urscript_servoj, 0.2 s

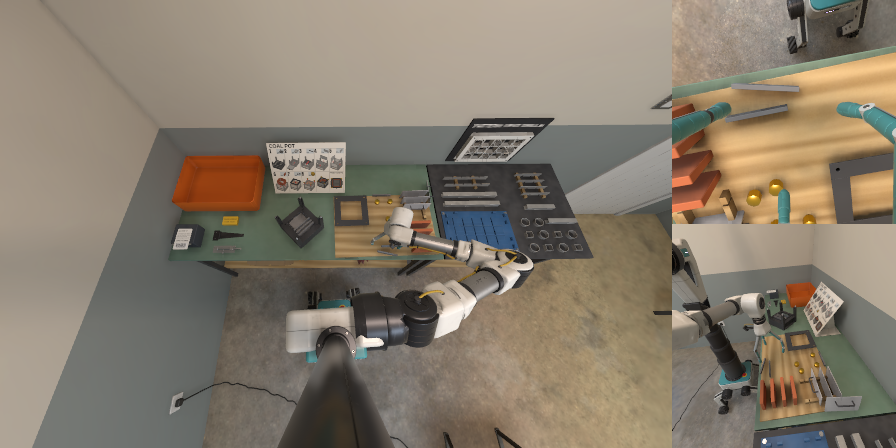R joints 51 72 -82 136 56 -78 21, 390 -287 899, 7 -1 -100, 69 72 4, 137, tips 0 -75 199, 65 37 199, -64 37 199. Torso joints 474. Base. Camera 33 -14 1975, 39 -2 -92, -7 -100 -1
servoj([0.8913, 1.2514, -1.4329, 2.3691, 0.9738, -1.3574, 0.3615])
rq_move(56)
set_thumb([0.000, -0.075, 0.199])
set_index([0.065, 0.037, 0.199])
set_middle([-0.064, 0.037, 0.199])
set_torso([0.474])
set_base([0.000, 0.000, 0.0000])

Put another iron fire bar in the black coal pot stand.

servoj([0.8192, 1.3119, -1.4606, 2.3558, 0.9077, -1.2697, 0.3751])
set_middle([-0.065, 0.038, 0.199])
